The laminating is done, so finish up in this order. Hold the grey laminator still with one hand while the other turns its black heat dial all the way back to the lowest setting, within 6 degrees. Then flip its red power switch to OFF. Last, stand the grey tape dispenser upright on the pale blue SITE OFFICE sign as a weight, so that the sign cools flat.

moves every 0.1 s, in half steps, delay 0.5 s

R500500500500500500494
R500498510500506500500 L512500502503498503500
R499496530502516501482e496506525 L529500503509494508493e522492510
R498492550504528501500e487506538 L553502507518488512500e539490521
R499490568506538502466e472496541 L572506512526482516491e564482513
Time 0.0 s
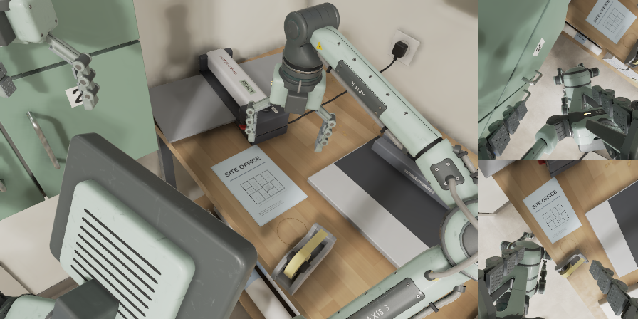C549 R526618367500600500599500484116e568577295 L432584351500600500599500484116e368563311

R497488580507544503500e461488543 L584512517533480516500e582472491
R498486586507546503460e455488546 L591520522537480517490e593470477
R498490586509548505460e455492546 L589532530541478515500e588478489
R498498586510550503460 L582542538544480512487e581490498
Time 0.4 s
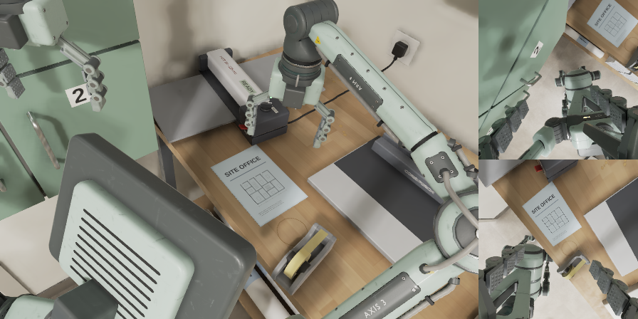C549 R525618370499600501598501479116e567578298 L435583352498600503599503486112e371562312

R496506584509550502460 L570554544544484510500e569498510
R496510582507548503460 L559564548546486506484e560504518
R496518579507548503473e463518552 L548574552546488504500e551506523
R498526576507550501500e466526555 L534578553543490501500e545512534
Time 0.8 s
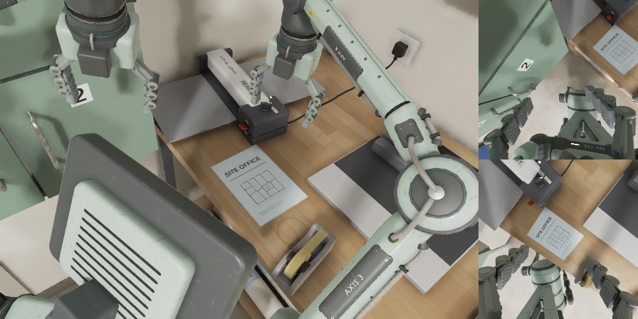C549 R525615386498600505586504449105e559576308 L452586355483595525598517503098e388556312

R499522556504538501500e476522540 L521558540531494499500e528514535
R497510526 L508526519514498498500e508514538
L502504501503500500500e494516539
R498506509503508500495 L498514506506498499488e498516534
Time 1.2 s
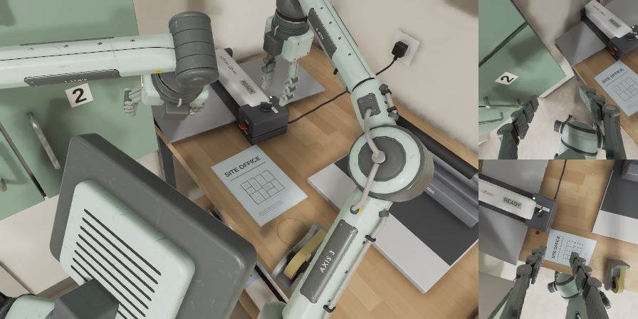C549 R524616407499599511557510419040e548577319 L470600366468578554594520526075e405555314

R500526538503528500500e482522529 L502548532520496501500
R499546561502542501500e467542553 L505576555533492501472e540516524
R499558566500546503500 L502584561534490499500e550524530
R500560554502540501500 L497578562530486501460
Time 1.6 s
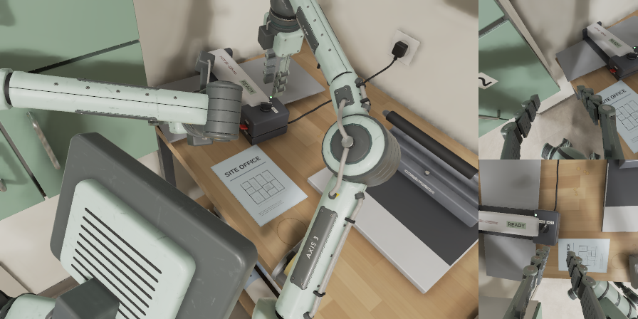C549 R524620417500599513538512408035e542581328 L474610373465566566593516533074e412558321

R498552534503526500500e491534531 L494570567526480500470
R502540520503516500500e506526518 L501564575518476499461
R502522510 L511554586508474496500
L517544591503474493500
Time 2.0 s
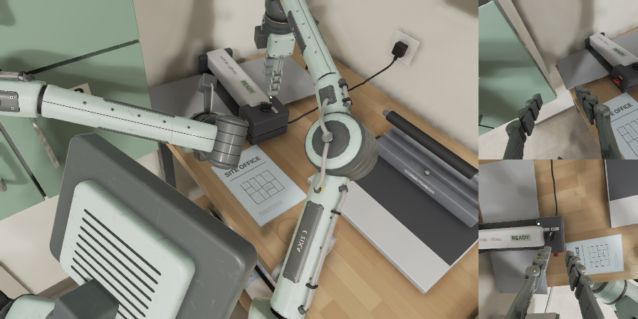C549 R523626426503599514517513402030e538586335 L475621381462554575591509540059e416562327

L520540590500478490500e542568557
L522544587497482487500e527578565
R500500500 L522550587498486486500e518584563
L519556582501490486500e515586555
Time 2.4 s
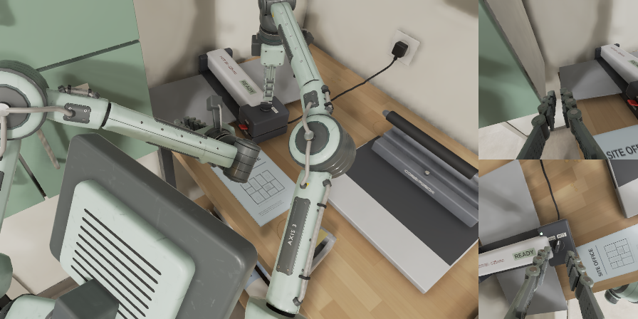C549 R523637433505599513498514401030e534594342 L474637396449541576583502555003e430569334

L515560571502494488500e509580546
L512558556503496490500e506572538
L507550536503498493500
L502536517
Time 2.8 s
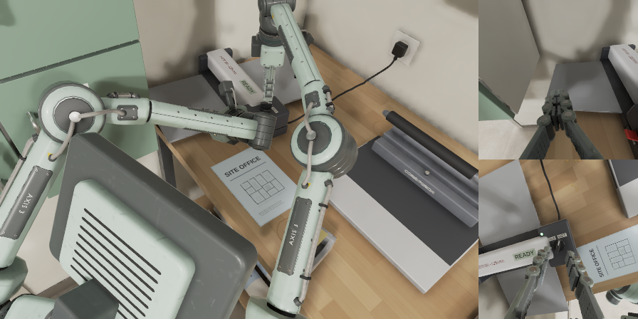C549 R523637433505599514498514401030e535594342 L479646416440546565572496569000e440585347

L501516506
hold
hold
L499502502
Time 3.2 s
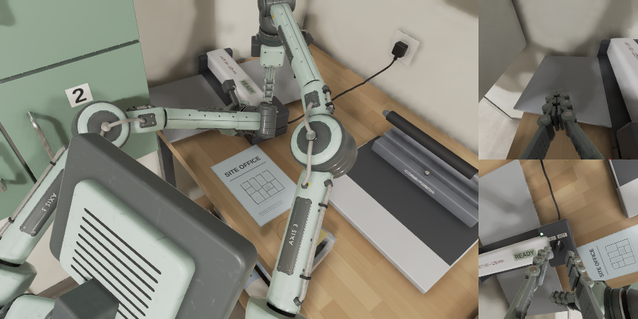C549 R523637433505599514498514401030e535594342 L482658429440550562568490573000e444604358

L500510500
L500522500
L500524500
L500520500
L500520500
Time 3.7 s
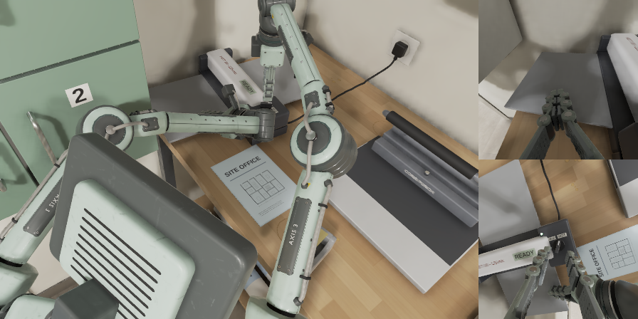C549 R523637433505599514498514401030e535594342 L482662431441551563568489573000e444607359

L500516500
hold
L500516500497500497500
hold
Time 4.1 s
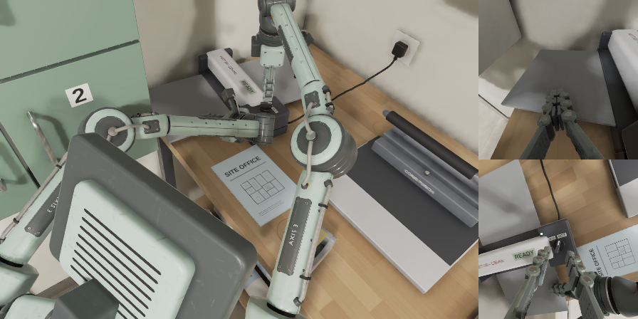C549 R523637432505599514498514401030e535594342 L482665431441550563568488573000e444609360

hold
R502514504498498499497
R501526506498498499495 L500514500
R502538507500498500500 L500512500
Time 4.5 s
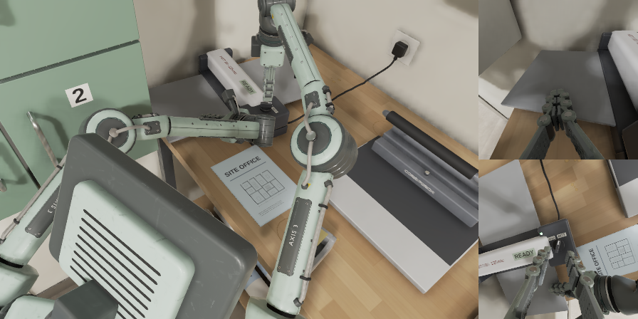C549 R523637432505599514498514401030e535594342 L482665431441549564568488573000e445609359

R502542507500496500496
R502538507 L500510500
R501530506499500502476
hold
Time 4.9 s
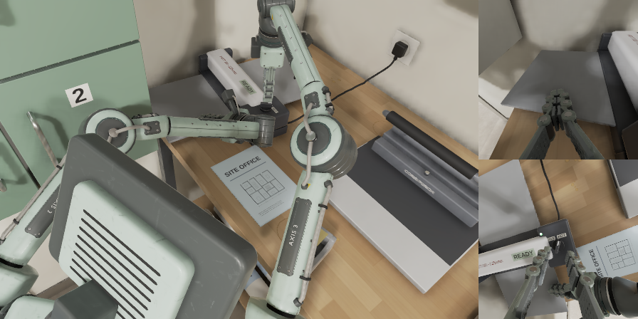C549 R523638432506599514499514401030e535594342 L482665431441549564568487573000e445609359

R502506501
R501502498500500500500
hold
hold
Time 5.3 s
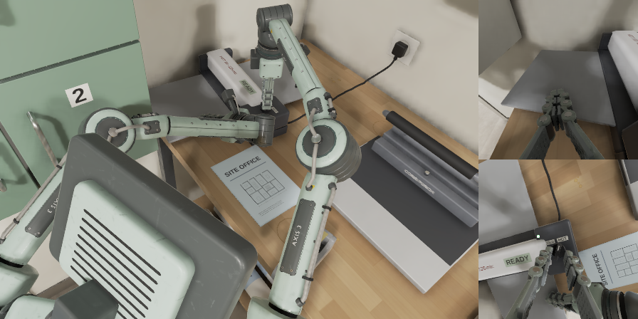C549 R524646434505599514501514401023e538597343 L482665431441550564568488573000e445609359

R501502498500498500500
R501502498500488500500
R501500498498476499500 L500508500
R501502498498466499500
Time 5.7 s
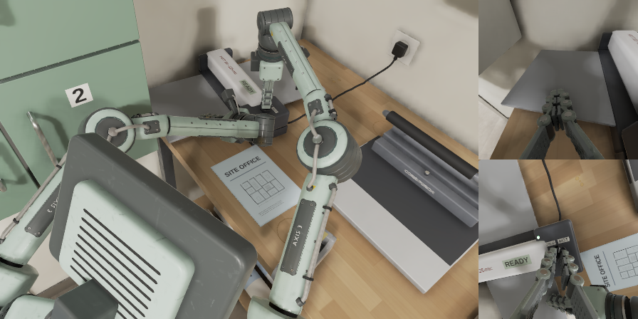C549 R524648434505599514500514401008e538598343 L482665431441550563568488573000e445609359

R501502498500458500500 L500510500
R503502497500454500500
R503502497500454500500
R501502498500454500500
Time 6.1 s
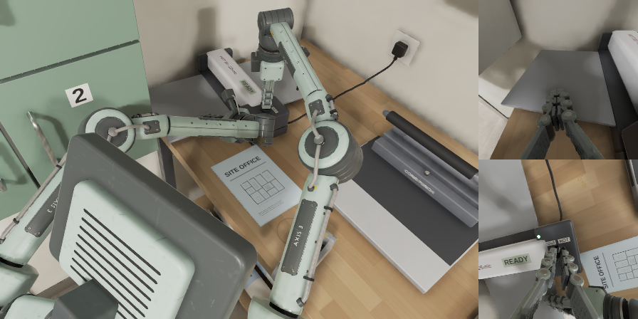C549 R524648434504599514507514401008e539598343 L482665431441550563568488573000e445609359

R503502500500454500500
R503502500500454500500 L500508500
R503502500500454500500
R503502500499454502500 L500510500
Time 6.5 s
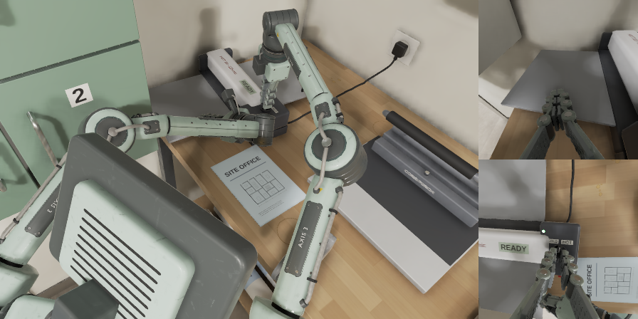C549 R524648434500599515537514408008e541599343 L482665431441550563568488573000e445609360

R503502500499454502500
R503502500499464502500
R503502500499474502500
hold
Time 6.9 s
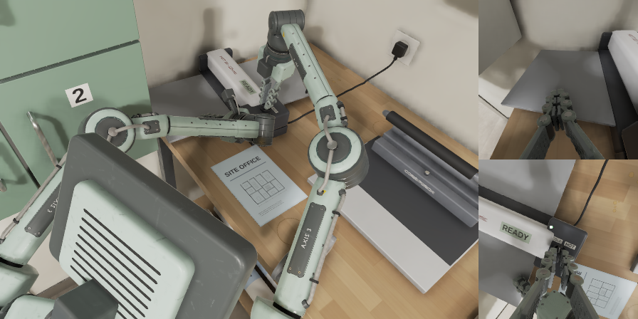C549 R524648434495599514566514426008e543601343 L482665431441550563568488573000e445609359

R501502498500494500500
hold
hold
R502502501500500500500
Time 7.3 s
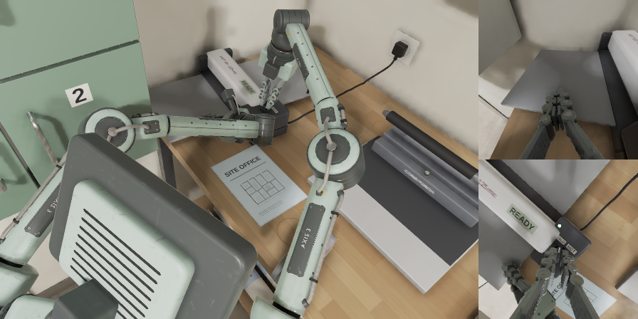C549 R524648434491599512584514447008e543603344 L482665431441550563568488573000e445609359

hold
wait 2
R502502501500500500500
hold
hold
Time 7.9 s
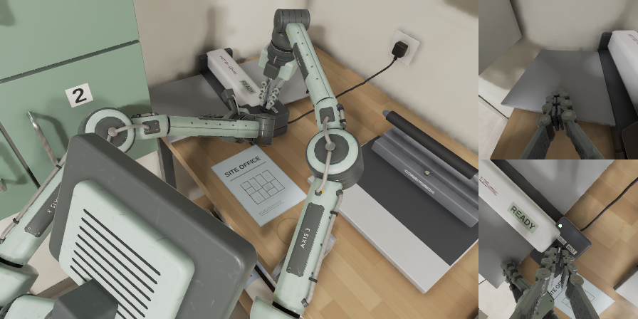C549 R524648434491599512585514450008e542604344 L482665431441550563568488573000e445609359

hold
R502502501500500500512
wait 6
R500488500500494500500 L502500494499502502500
R503468497499492502480 L506484487498506506500
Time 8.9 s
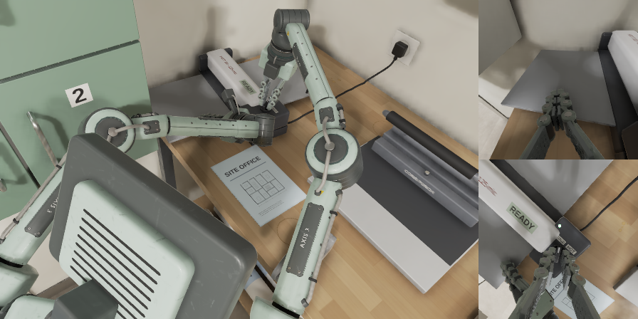C549 R525648434491599512585513449018e542604345 L482665431441550563568488573000e445609359

R488460486500506500500 L509462469497510513500
R467464474500524497500 L510446452498516519500
R448478466498536496500 L510442436498522524500
R434494464498544496500 L506442428496526527500
R438522468498540496500 L502444424493526531500
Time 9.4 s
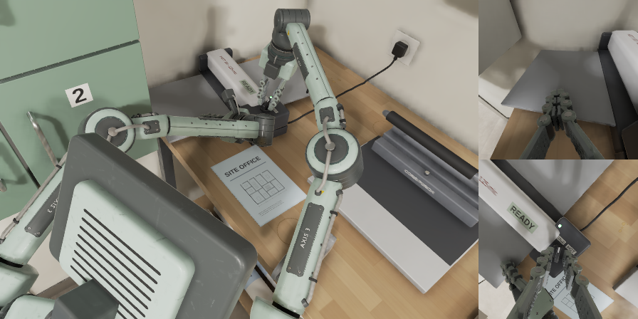C549 R525647434491599511586513451020e542603345 L482665431441549564568488572000e445608359

R452552474500532497500 L496446422492524529500
R473570483498520499500 L489450422490524528500
R489570494e512512502 L479454421489524527531
R497558500499502502500 L469458421486522524500e458432453
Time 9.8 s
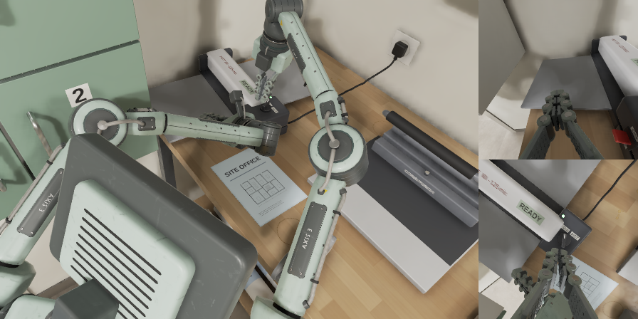C549 R518640429494599512578512439000e542598341 L485655421443542571578499563000e443599355

R500542500 L457462422484520523540e454430445
R501532498 L458466425488518521540e452442451
R500528500 L462470429492516517540e458450451
R502522501 L475474439494512513532e468468466
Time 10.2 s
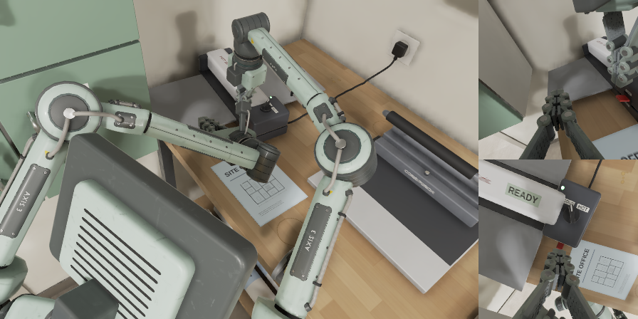C549 R507649423500599512561509422000e544596339 L484643404451535580587520545000e438584347

L485476452497508510500e474492497
L493484471e484504510
hold
hold
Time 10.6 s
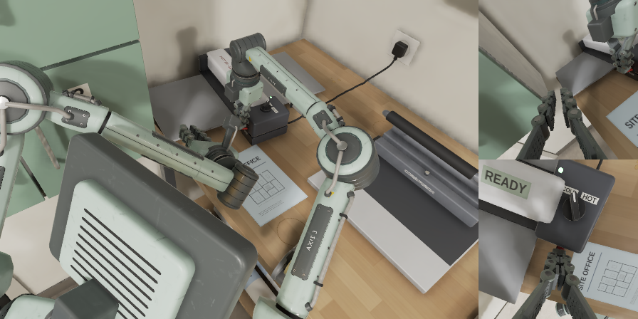C549 R507659423500599512561509421000e546598340 L476634387459534585588539527018e428570337

hold
R500498497
R496486486
R493472471
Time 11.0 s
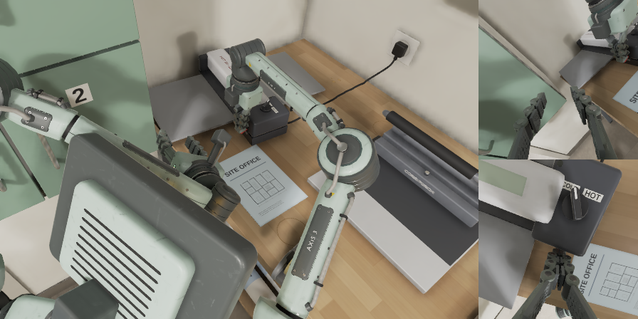C549 R507662423500599511561509421000e546599340 L472629376464533587587545519049e422566334

R498466445498498499500
R511466422497498497500
R523468411495498496500
R531472404493498497500e553472437
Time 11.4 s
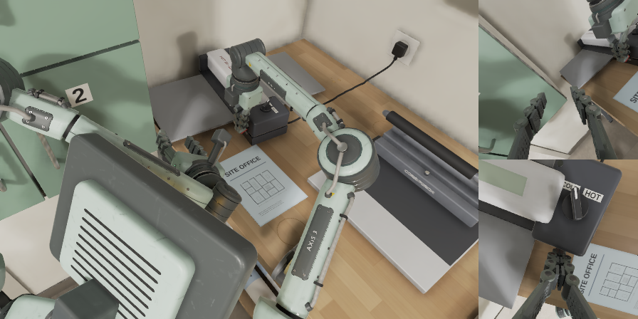C549 R507662423500599511561509421000e546599340 L472629376463534587587546519049e422567334

R535478402493498497500e553478435
R538482402493496497524e552486432
R539486403493496497500
R541486402493498497540
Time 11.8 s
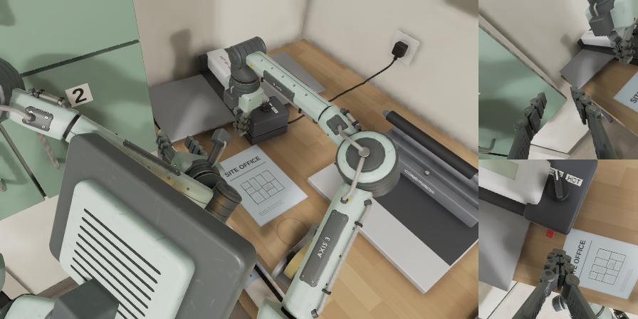C549 R507656414500599511561509422000e553594333 L472629376463534587587546520049e422567334

R542490403493496497540
R545496403493496497540e549514429
R545498403493496499540e550522425
R545498403493496502540e553534422
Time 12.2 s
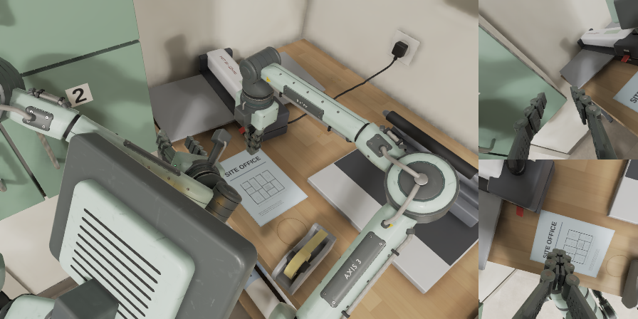C549 R515650391503600508563504423000e565589318 L472629376463534587587546520049e422567334

R545500406495496503540e551544421
R545502406495496503535
R544502407496498502500
R541502415497498503500
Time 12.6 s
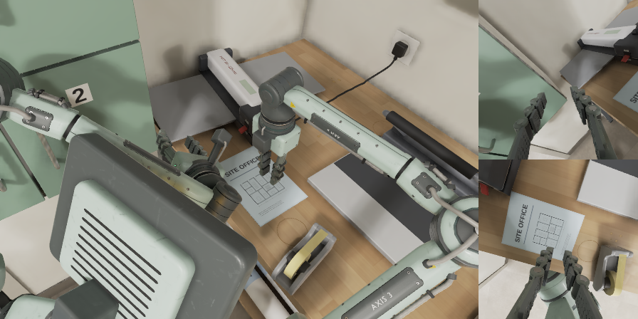C549 R524648369505600505566500425029e577591302 L472629376463534587587546520049e422567334

R533504434
R523508452496498502500
R513506474
hold
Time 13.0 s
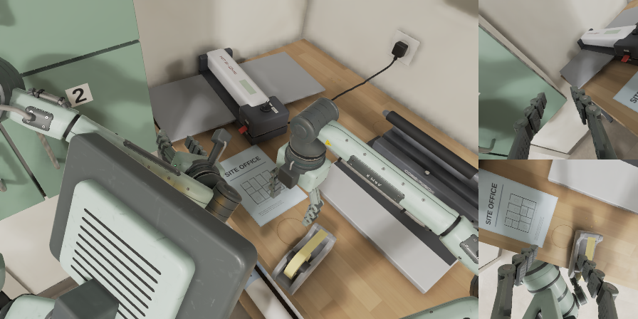C549 R532647351503600503568500426078e588601284 L472629376463534587587546520049e422566334

hold
hold
R498516499498498499500
R497534497498496499496
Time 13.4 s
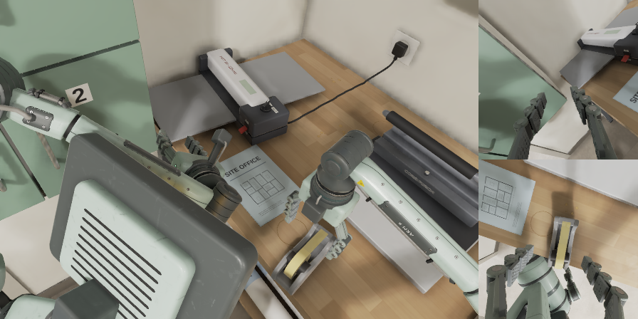C549 R541648333500600503569502428092e595615272 L472629376463534587587546520049e422566334

R495552496
R495560496500496500490
R497560497
R498554499500498500487
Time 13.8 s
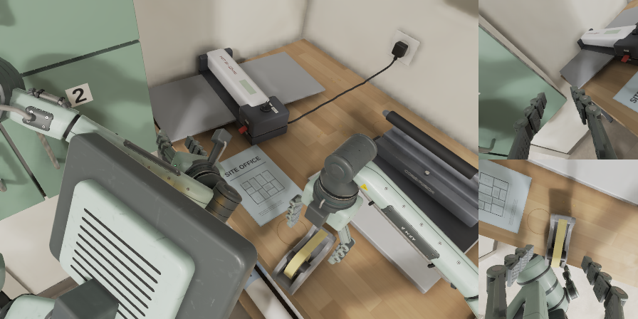C549 R541649332500600502569501428092e595616272 L472629376463534587587546520049e422566334

R500544500
R500530500
R500514500
hold
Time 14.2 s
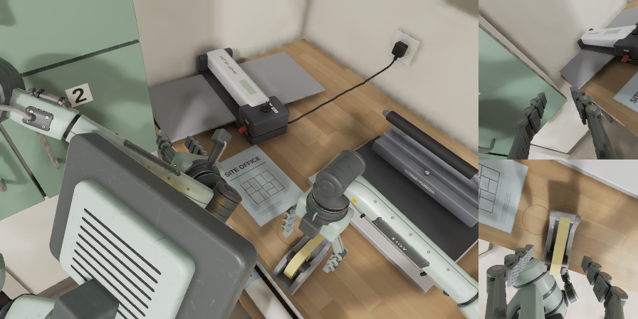C549 R540659332501600501571500430091e596620271 L472629376463534587587546520049e422566334

R500500500
R500500500500500500460
R500500500500500500460
R500500500500500500460
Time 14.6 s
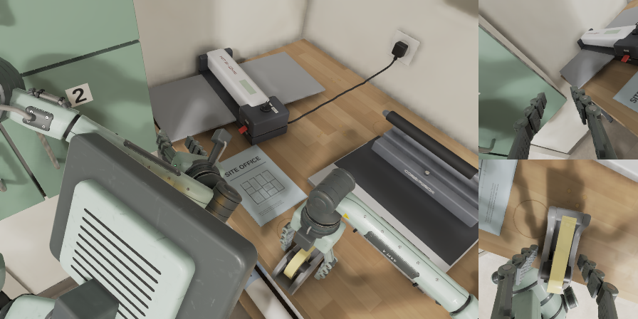C549 R540669331501600501572500430078e597625270 L472629376463534587587546520049e422566334

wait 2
R500500500500500500460
R500500500500500500460
R500500500500500500490
R500500500500500500490
R500500500500500500490
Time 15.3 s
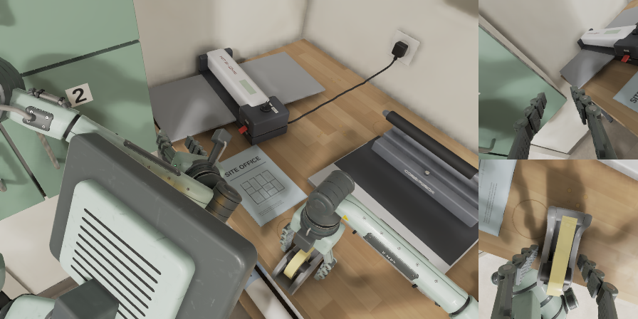C549 R540669332501600501572500430075e597625270 L472629376463534587587546520049e422566334

hold
hold
hold
hold
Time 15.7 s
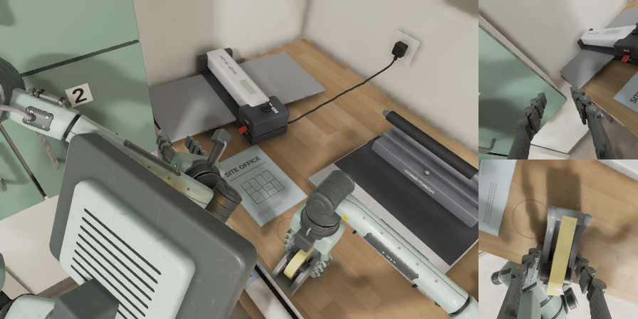C549 R540669331501600501572500430058e597625270 L472629376463534587587546520049e422566334

R499482504500498500500
R497462510500494500500
R492446522501486498500
R486442533501480498500
R482458545500472500500
R479478552502468501500e483452540
R478490556502466501500
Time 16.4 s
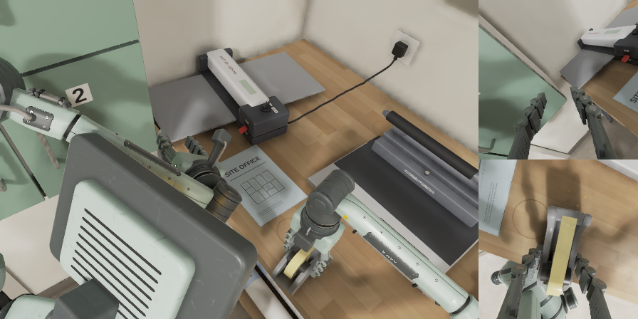C549 R540668332501600501572500431057e597624271 L472629376463534587587546520049e422567334

R479490558503464500500
R478492556503464500500
R479494555503466500500
R479496555501466498500
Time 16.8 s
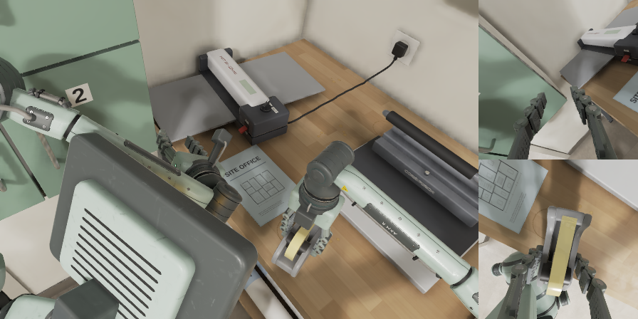C549 R538659337501600501580500440057e594615278 L472629376463534587587546520049e422566334

R480496556501464498500e475476547
R479496558502464501500e475480544
R478498556502466501500e476486545
R479498555503466500500e475490547
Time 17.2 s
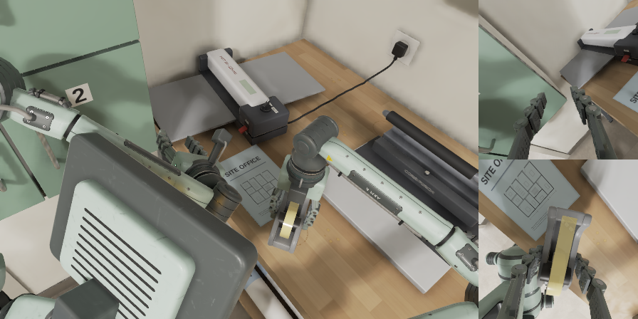C549 R533657351500600501594500467057e590607289 L472629376463534587587546520049e422566334

R479498555503464500500e474494546
R479500555502464501500e474496546
R479502555502466501500e472498544
R480506551503470500500e475502541
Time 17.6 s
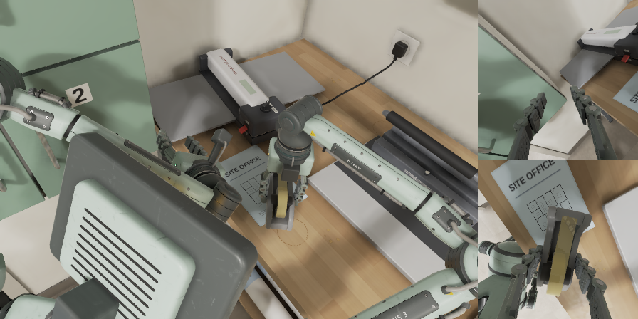C549 R528657364500600501600500494057e584602300 L472629376463534587587546520049e422567334

R483514543503474500500e478506536
R489524532503480500500e486508527
R494530521501486498500e493512518
R495518509e498508509
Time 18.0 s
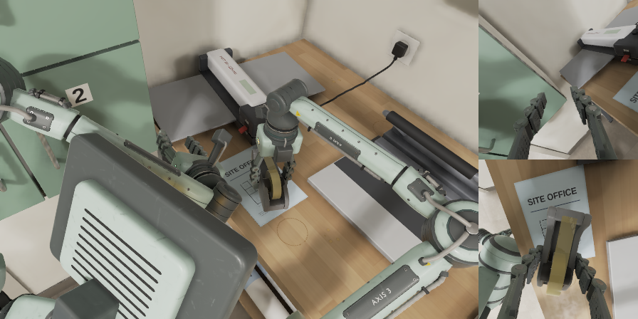C549 R524657375500600501598500518057e578601311 L472630376463534587587546520049e422566334

R499502502502498501500e502504501
Re503498497
hold
hold
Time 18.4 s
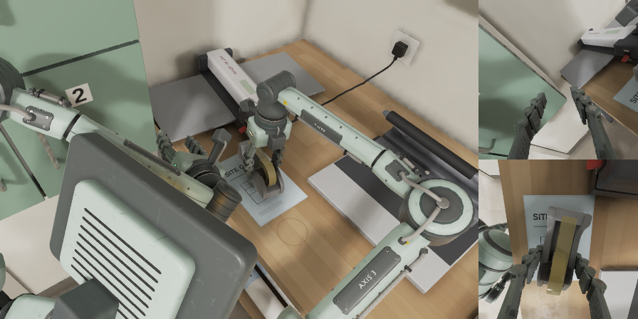C549 R520661386499600501591500541057e573602319 L472629376463534587587546520049e422566334

R498508499
R500520500
R500522500
R500514500
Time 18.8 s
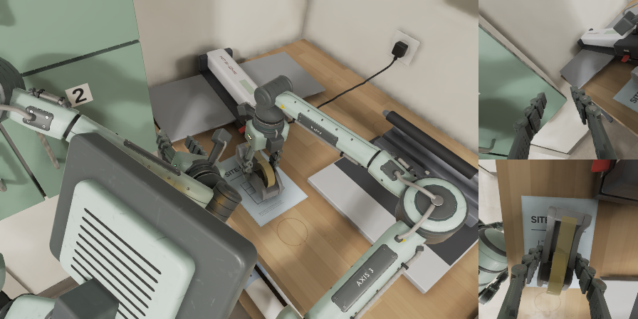C549 R519664387499600502590500544057e573603320 L472629376463534587587546520049e422566334

R501504498
hold
hold
R500496500
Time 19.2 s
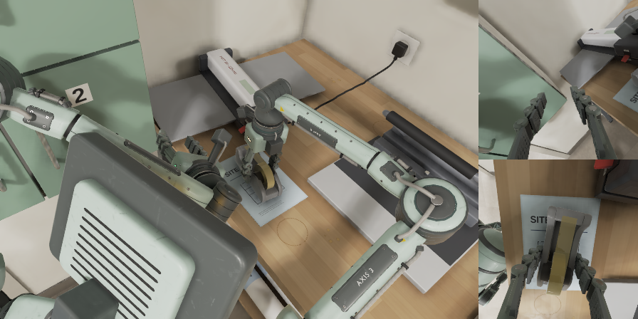C549 R519667387499600502590500544057e574604321 L472629376463534587587546520049e422566334

hold
hold
hold
R500500500500500500527
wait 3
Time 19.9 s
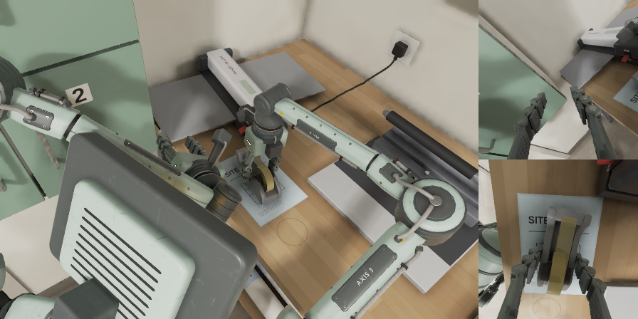C549 R519669387499600502590500544057e574605321 L472629376463534587587546520049e422566334

hold
hold
hold
R500486500
R500468500500500500506
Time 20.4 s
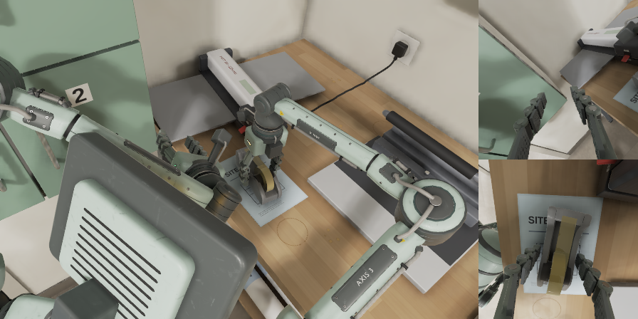C549 R519669387499600502590500544075e574605321 L472629376463534587587546520049e422566334

R500444500
R498426499500500500510
R500418497e485466493
R501416498500500500506e482464493
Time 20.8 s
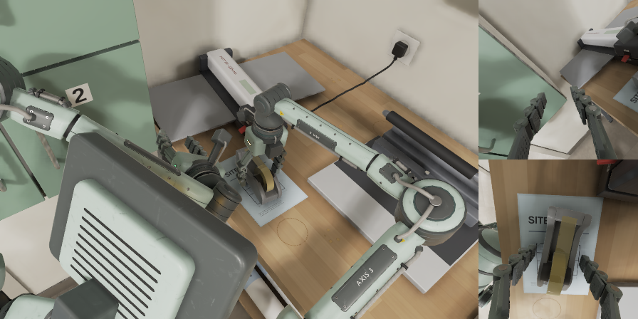C549 R519669387499600501590500544084e574605321 L472629376463534587587546520049e422566334

R500428500e485472496
R500448500
R500472500 L500500500
R500490500
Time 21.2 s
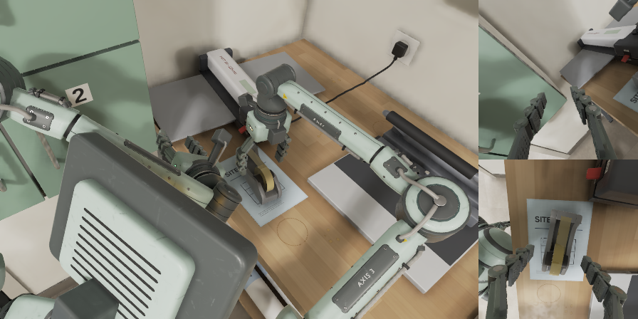C549 R519655387499600502590500544094e573602320 L472629376463534587587546520049e422566334

hold
hold
hold
hold
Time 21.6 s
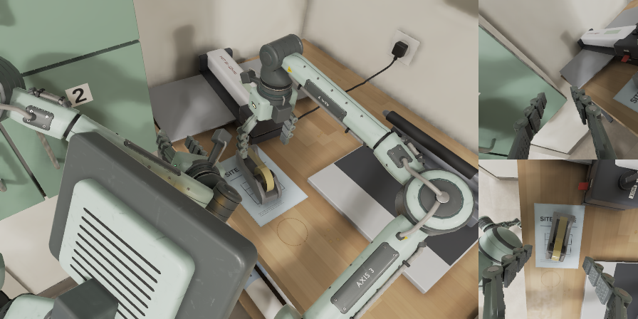C549 R519641387499600502590500544096e570595319 L472629376463534587587546520049e422566334

hold
hold
hold
hold
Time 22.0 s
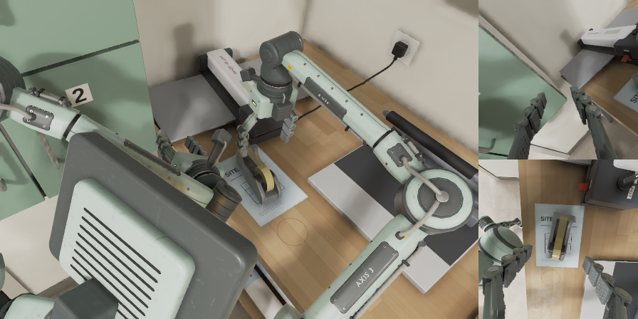C549 R519641387499600502590500544096e570595319 L472629376463534587587546520049e422566334

hold
hold
hold
hold
